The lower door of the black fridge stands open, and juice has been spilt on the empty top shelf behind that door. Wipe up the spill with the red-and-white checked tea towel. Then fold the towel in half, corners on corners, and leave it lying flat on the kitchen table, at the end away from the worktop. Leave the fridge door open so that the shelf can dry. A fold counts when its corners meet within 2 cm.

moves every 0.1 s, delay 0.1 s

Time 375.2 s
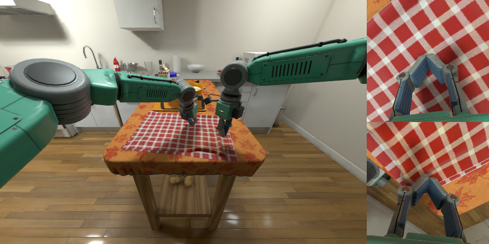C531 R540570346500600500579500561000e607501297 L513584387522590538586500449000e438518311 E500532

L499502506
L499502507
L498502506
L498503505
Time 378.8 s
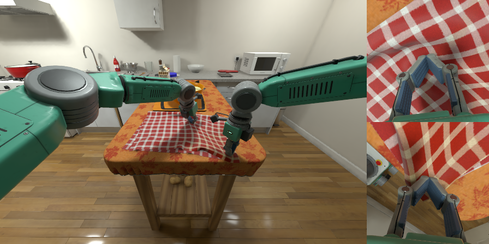C531 R545582334500600501579500561000e616503294 L513584391522590537586500449000e441521311 E500532

R499482501499510499500
R498481503499515499500
R498481504499518500500
R498482505500518500500e494494499
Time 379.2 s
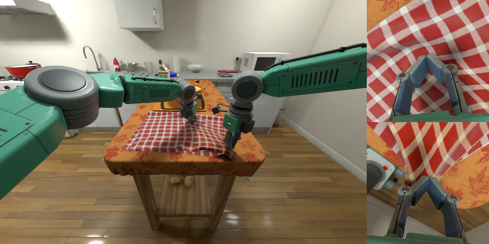C531 R544575335500600500589500546000e614499292 L513584391522590538586500449000e441521312 E500532

R498484504500515499500e494496500
R498487503499512499500
R498491502500507500500
hold
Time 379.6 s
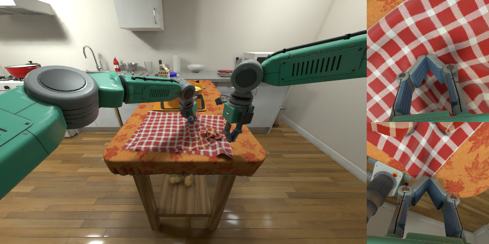C531 R544569337500600500596500527000e612496291 L513584391522590538586500449000e441521312 E500532

L498503500
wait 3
R498499500
R498499501
hold
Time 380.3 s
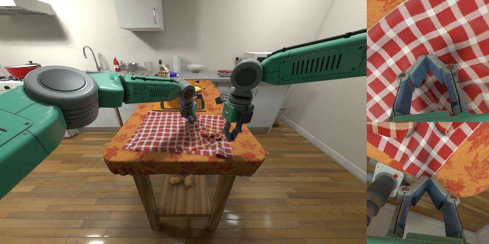C531 R543568337500600500596500526000e612495291 L513584391522590538586500449000e441521312 E500532

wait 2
L498501500
L498498500
L499494500
L499489499
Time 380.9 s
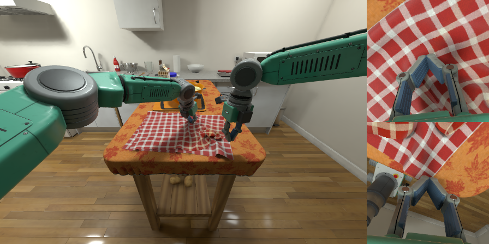C531 R543569337500600500596500526000e612496291 L513584391522590538586500449000e441521311 E500532

L498485497
R498498500500500500526 L495484495
R496498503 L486484490
R494497506500500500540 L475484485
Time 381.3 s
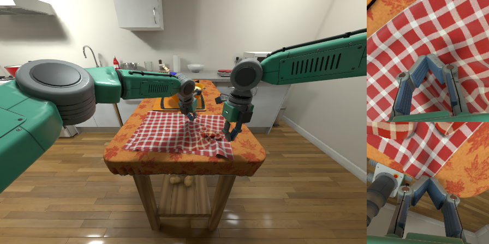C531 R543568337500600500596500526000e612495291 L513579391522590538586500449000e440518311 E500532

R491497508500500500540 L465484479e459481495
R489496510500500500540 L459484475e453481492
R490497511500502500540 L457486473498498500500e457482490
R491497510500504500525 L457488473495495501520e463484488
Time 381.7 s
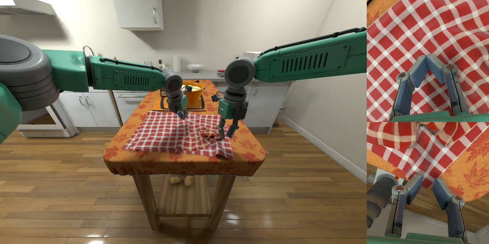C531 R540568342500600500597500526031e608496293 L499572382522590538586500450000e422508308 E500532

R492497510500506500500 L459493473492492503500e471489490
R493497509501508500505 L461496473489490504530
R494497509501510500500 L461498473487489504500
R494497509500510500506 L461499472486488504540
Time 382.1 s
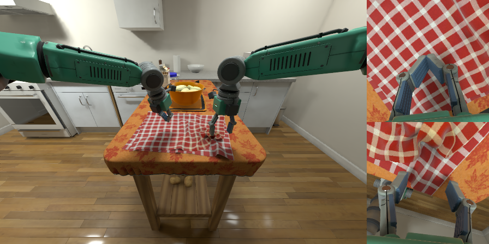C531 R537567346500600500598500517061e603496296 L481569371515594531591499459000e408501302 E500532

R493497509500510500500 L461500472486487504500e481498492
R493498508500510500500 L461500473487487504514e481500493
R494498508500510500500 L463500474487488505500e483500493
R495497507500509500500 L466498476488489504500
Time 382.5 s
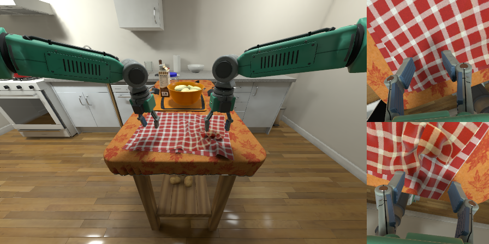C531 R534567351500600499600500502067e598496297 L464570360506599515597497477045e398498297 E500532

R496498505501507500500 L475498482491491503500
R498498503501504500503 L483499488493494503500
R500498501500502500500 L492499493
hold
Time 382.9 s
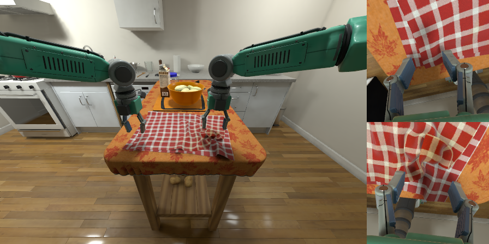C531 R532566354500600500600500491067e596496298 L453570352500600501600500491045e393497294 E500532

hold
hold
hold
hold
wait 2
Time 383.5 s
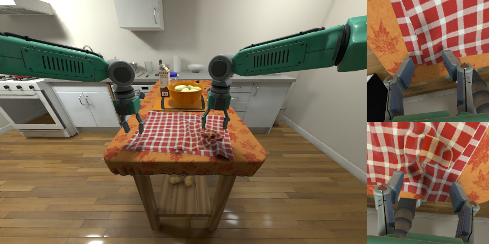C531 R532566354500600499600500490070e595496298 L452570351500600500600500491045e392497294 E500532

R502499498 L502499499
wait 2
R501498499
hold
R501498499500500500483 L501498499500500500489
R500499500500498500500 L504498504502501499500
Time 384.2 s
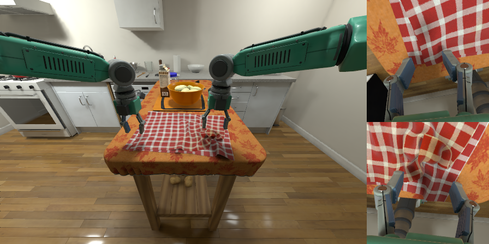C531 R533566354500600499600500490070e596496298 L453570351500600500600500491045e393497294 E500532

R500499503500496500467e498508505 L509498510506504498479
R499500507501492500500 L517499518510508497500
R499501510501489500471 L525499526515511495471
R499501512500487500500 L529498532518512494500e509510510
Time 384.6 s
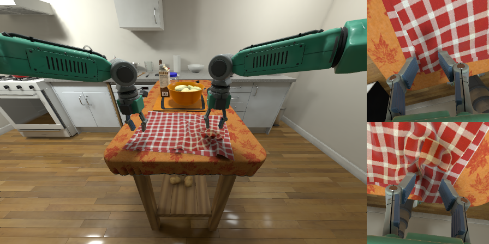C531 R533566356500600500600500497037e595497299 L457570356503600508599498485025e394497295 E500532

R499501513500486500476 L530497535519513493486
R499501514500486500500 L531498536520514493500
R498501514501486500500 L532498536520514493500
R498501514501487500500 L532498535519513493500e512516513
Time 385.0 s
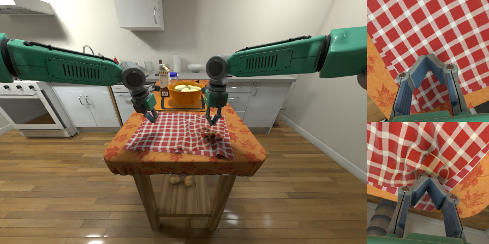C531 R532567362500600499598500518000e592501302 L470569372516593533594496465000e398501298 E500532

R498502513500488500500 L532500535517512494500e515520515
R496505513500491500500 L532503535513508495500e523522517
R495507514501494500500 L533507535509505497500e531525519
R495508514 L533510534e539528519
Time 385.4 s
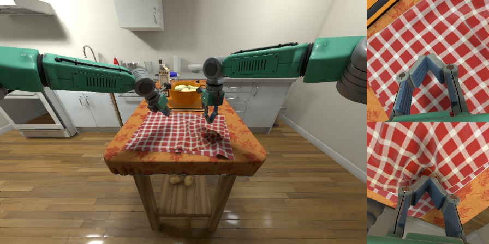C531 R530569368500600499594500535000e587505305 L484570388531581549586499449000e406507304 E500532

R494508514 L533512534502501499500
R495508512 L529513529
R496506509 L523512523
R497502504 L515511514
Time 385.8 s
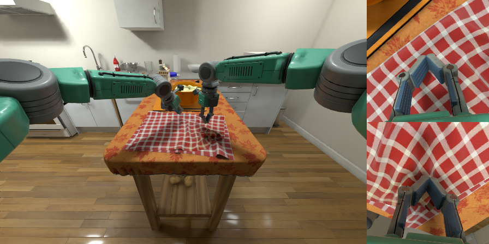C531 R528573375500600500593500537000e580510308 L497576402533579551585499447000e423519311 E500532

R498500501 L508510507
L503506502
L501504500
hold
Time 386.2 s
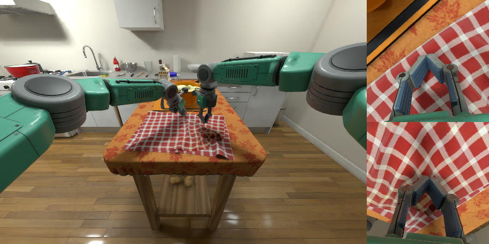C531 R527575376500600500593500537000e578512308 L502581407533579552585499447000e431525313 E500532

hold
hold
hold
L499499498
L498499498
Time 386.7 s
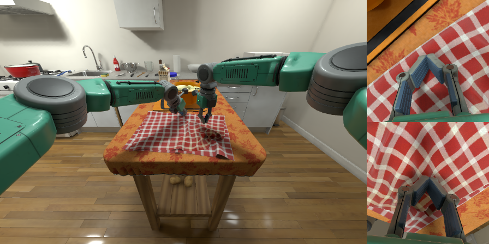C531 R527575376500600500593500537000e578512308 L502582407533579552585499447000e431526313 E500532

L498498498
R499498498
hold
hold
hold
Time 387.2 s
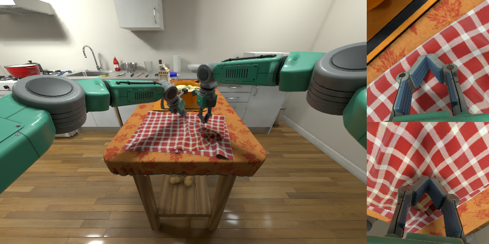C531 R526575376500600500593500537000e578512308 L501582407533579552585499447000e431525313 E500532

L500499498
L500500498
L499501498
L499501498
L499501498
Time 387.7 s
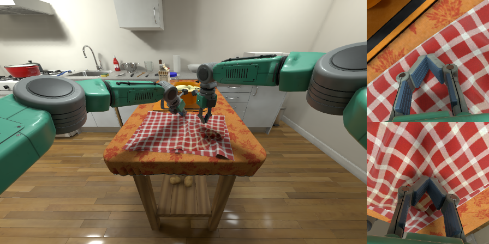C531 R526575376500600500593500537000e578512308 L501583407533579552585499447000e431526313 E500532

L500501498
L500501498
L500501498
L499501498
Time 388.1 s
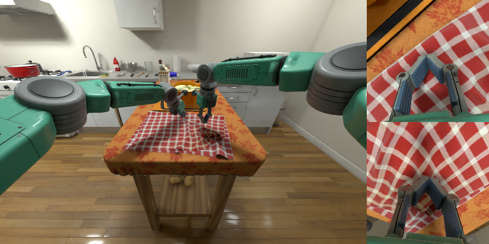C531 R526574376500600500593500537000e578512309 L501584407533579552585499447000e431526313 E500532

R500499499
L500501498
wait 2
R500503499
R500507499 L500502498
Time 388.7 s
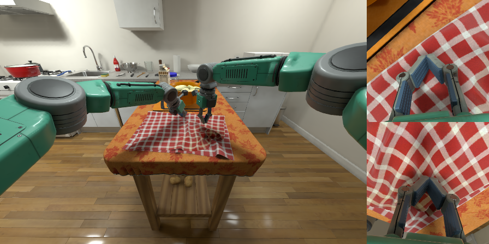C531 R526575377500600500593500537000e578512309 L501584407533579552585499447000e431526313 E500532

R500511499
R500512499e499513504
R501513498
R502512496
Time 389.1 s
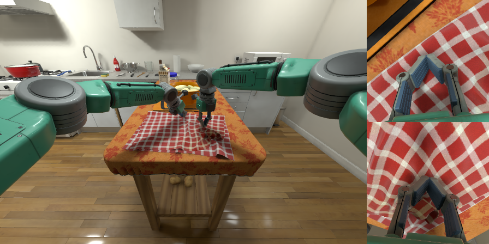C531 R526580377500600500593500537000e579514310 L501583408533579552585499447000e431526313 E500532

R504506492
R505501486
R506499483
R507499483
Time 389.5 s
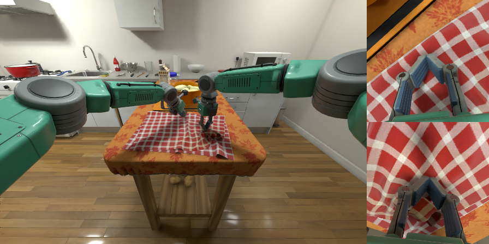C531 R528583372500600501593500537000e583514309 L501583408533579552585499447000e431526313 E500532

R507498483
R507499483
R506499483e513499497
R506498483
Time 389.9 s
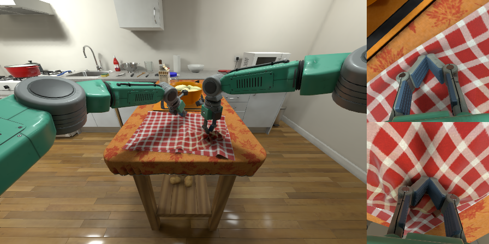C531 R531583365500600501593499537000e590510307 L501583408533579552585499447000e431526313 E500532

R507499483
R507499482
R507498482
R507499482
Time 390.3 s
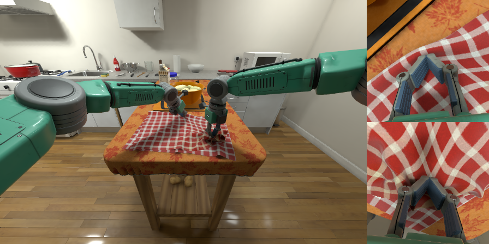C531 R534583358500600501593500537000e596507304 L502583407533579552585499447000e431526313 E500532

R508499482
R508499481e512500496
R508500483
R507501485 L495501502
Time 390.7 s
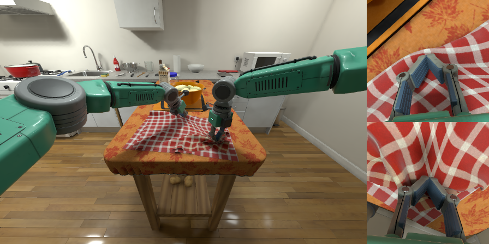C531 R536583352499600502593500537000e601505301 L503583407534579551584499446000e431526313 E500532

R503499492
hold
R500499499
L498502500
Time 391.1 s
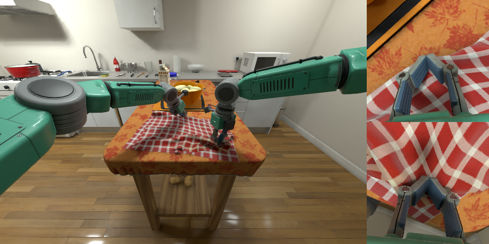C531 R538583349500600501593500537000e604504300 L502583407533579552585499447000e431526313 E500532

hold
R499499501
R498499504
R496500507
R495500509
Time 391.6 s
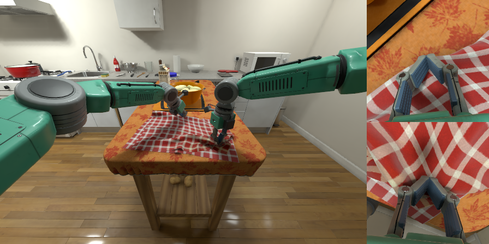C531 R537583350500600501593500537000e603505301 L502583407533579552585499447000e431526313 E500532

R495499511
R494499511
R494499511
R494499511
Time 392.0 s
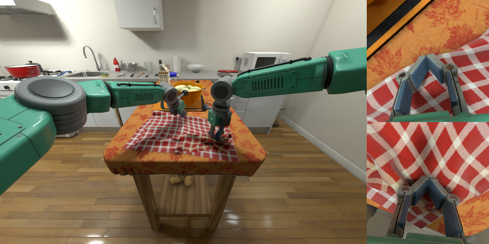C531 R535583355500600500593500537000e599506303 L502583407533579552585499447000e431526313 E500532

R494499511 L498502500
R495499511
R495499511e491510507
R495499510
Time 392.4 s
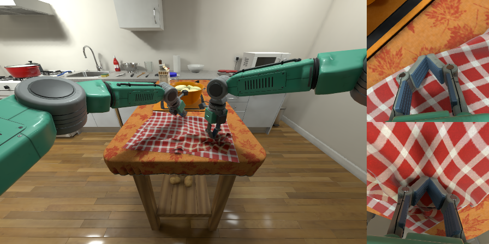C531 R534583360500600500593500537000e595507305 L502583407533579552585499447000e431526313 E500532

R495499510
R494499510
R495499508
R497499506
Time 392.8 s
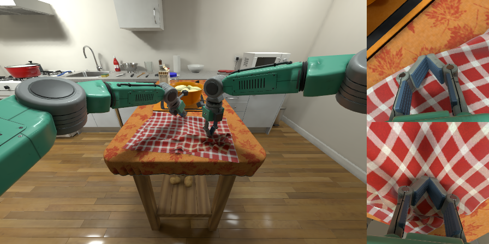C531 R531584365500600500593500537000e591510307 L502584407533579552585499447000e431527313 E500532

hold
hold
hold
R499498500
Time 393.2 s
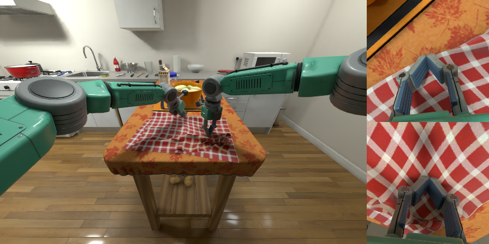C531 R531584366500600500593500537000e589511307 L502584407533579552585499447000e431527313 E500532

L498501499
R499497499
R499496499500500500517 L498500499
R499496499 L498499499
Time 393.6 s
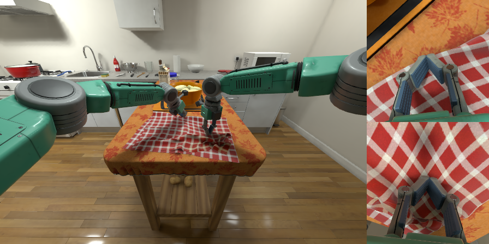C531 R531583366500600500593500537000e589511307 L501584407533579552585499447000e431526313 E500532

R499496499500500500525 L498498499
R500493499 L499495499
R500490499500500500530 L499491498
R499485498 L499486497
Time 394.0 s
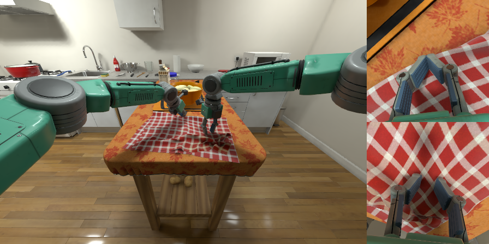C531 R531581366500600500593500537031e589510306 L501583407533579552585499447000e431526313 E500532

R500482496500500500505 L496483494
R501482492 L489483485
R503484488500500500505e507496497 L481483475
R504486484 L474484466e460476490
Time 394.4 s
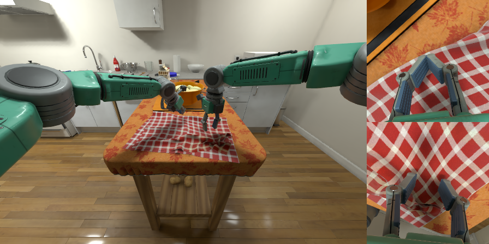C531 R531575364500600500593500537041e590506305 L498577403533579552585500447000e427520312 E500532

R505488482500500500503 L470486461e457476486
R505489481 L468486459499500500500e459476483
R505490481500502500500 L469487459497499501515e463479482
R505492482500506500500 L471491459492495503500e473483484
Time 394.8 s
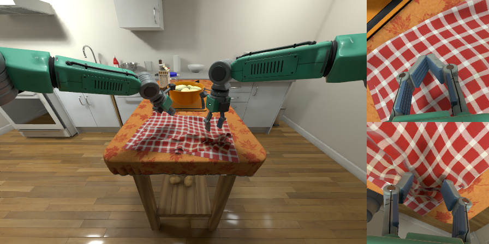C531 R534570357500600500593500537045e597502301 L485570387533579552585499447000e408507305 E500532

R504495483500509500500 L473495460487491505526e483486487
R503497484499512500500 L475498461483489506500
R502498484499514500500 L476500462481487507528
R502499484500514500500 L476500462479486507500
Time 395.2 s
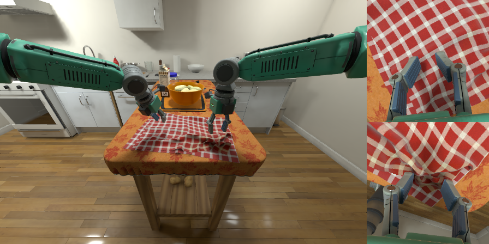C531 R535569350500600500598500522045e601498298 L474569370521590539592496460030e398499298 E500532

R502499484500514500500 L476499461479486507508e499495496
R502498484500515500500 L476499461479486508500e498498497
R502499485500514500500 L478499463480487507500
R502499488499510500500 L483499471484489506500
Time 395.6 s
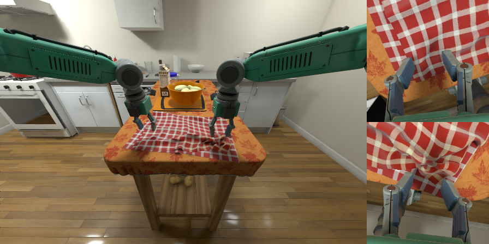C531 R536568343500600501600500500045e603494295 L463569354505599513598498482045e396495294 E500532

R501498491499507500500 L489499481489493504500
L495499490494497502500
R500499498500501500500
hold
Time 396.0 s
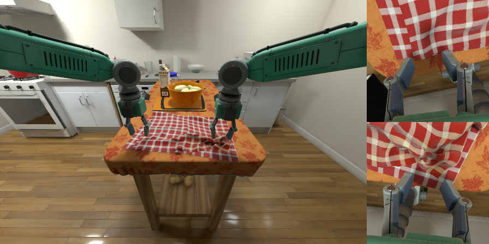C531 R536568341500600500600500491045e604492293 L459569347500600501600500490045e396494293 E500532

hold
hold
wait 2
L501499500
hold
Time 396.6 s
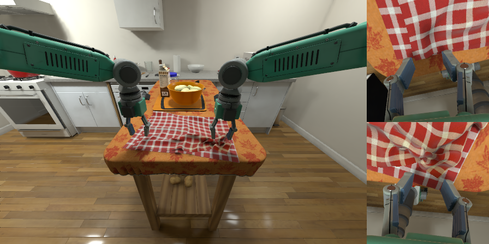C531 R536568341500600500600500491045e604492293 L459569347500600500600500490045e396494293 E500532

hold
hold
R501501499500503500500 L500501498500499500500
R502505500500507500500 L499504498
R503509500500512500500e500505504 L499508499500498500500
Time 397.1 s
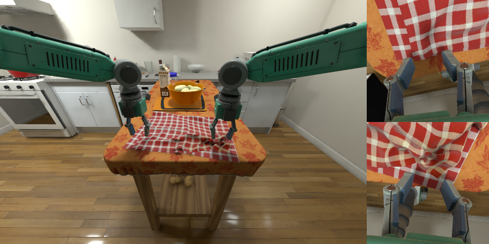C531 R537569341500600500599500489045e604492293 L459570347500600500600500491045e396494294 E500532

R503511501500515500500 L499510499500497500500
R504512501500516500500 L499511498
R503511501501515500500 L498510498501498500500e499508504
R503509500501512500500 L498508499501498500500
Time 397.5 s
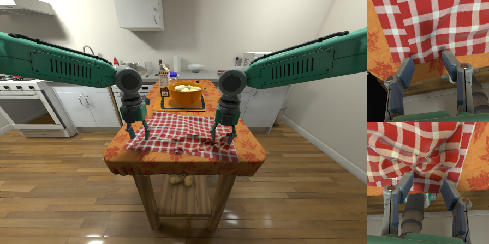C531 R538574341500600500595500469045e603493294 L459575347500600500600500494045e396495294 E500532

R502506500500509500500 L499506499500498500500
hold
hold
hold
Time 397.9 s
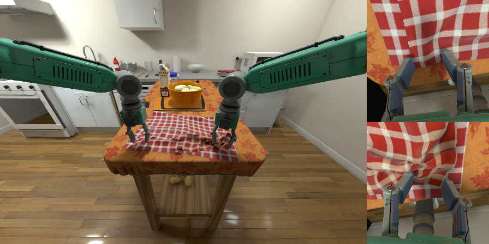C531 R539577342500600500590500456045e603493294 L458578347500600500600500497045e396496295 E500532

hold
R501501499 L500501499
R500504499 L500503499
R500506499 L501506499
R500507499 L501508499
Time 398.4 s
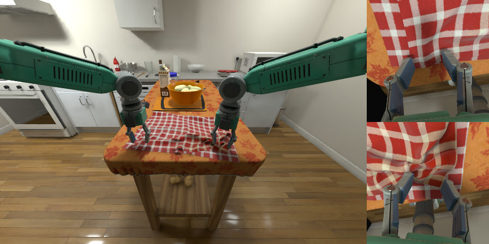C531 R539578342500600500590500456045e603494295 L458578347500600500600500497045e396497295 E500532

R500507498 L501507499
R500505498 L500504499
hold
L500500498
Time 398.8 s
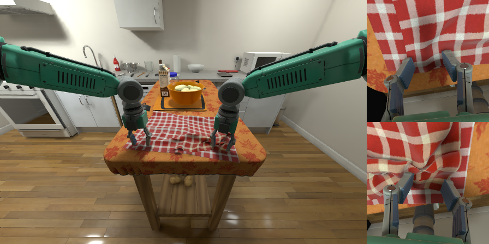C531 R539582342500600500590500456045e602495295 L458582347500600500600500497045e396498296 E500532

hold
hold
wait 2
R501499500
hold
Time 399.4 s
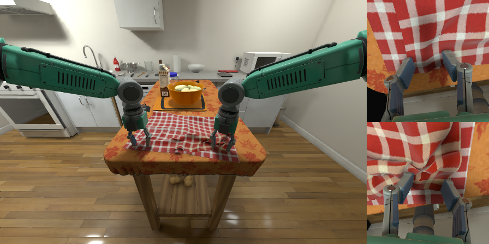C531 R539582342500600500590500456045e602495295 L458582347500600500600500497045e396498296 E500532

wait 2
L500499499
L500500499
L500502499
L500502499
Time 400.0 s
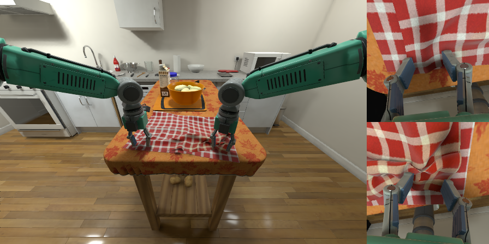C531 R539582342500600500590500456045e602495295 L458582347500600500600500497045e396498296 E500532

L500502499
L501502499
L501502499
L500503499
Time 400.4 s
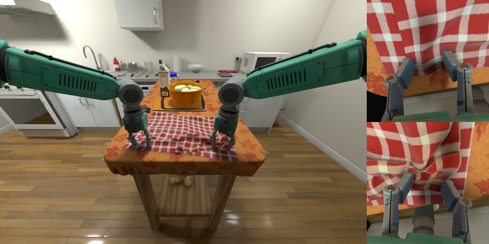C531 R539582342500600500590500456045e602495296 L458584347500600500600500497045e397498297 E500532

L500499499
hold
hold
hold
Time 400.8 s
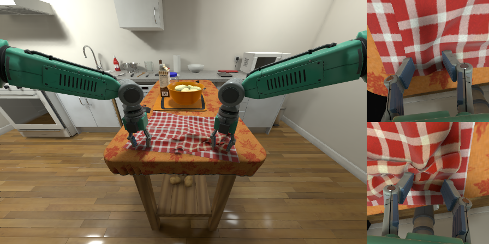C531 R539582342500600500590500456045e602495296 L458584347500600500600500497045e397498297 E500532

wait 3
R500500499
R500501499
R501502499
R501502499
R500503499
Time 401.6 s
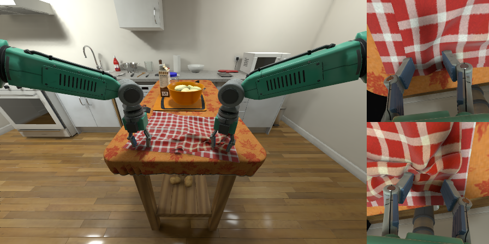C531 R539583342500600500590500456045e602495296 L458584347500600500600500497045e397498297 E500532

R500503499
R500503499
R501504499
R501499499500500500500
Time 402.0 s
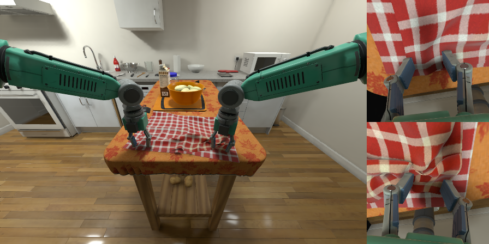C531 R539584342500600501590500456044e602495296 L458584347500600500600500497045e397498297 E500532

hold
hold
L500499499
hold
